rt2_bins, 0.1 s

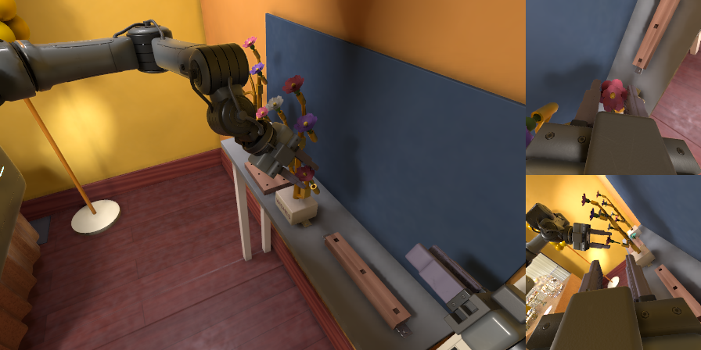R 608 -275 267, 7 100 -1, 85 -7 -52, 36. L 576 -5 236, 66 -20 -73, -75 -19 -63, 36. Base. Camera 304 -388 616, 32 70 -64, 90 -43 -3

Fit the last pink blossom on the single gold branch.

0 128 128 128 128 128 128 158 129 127 126 127 128 128 164 128 128 128
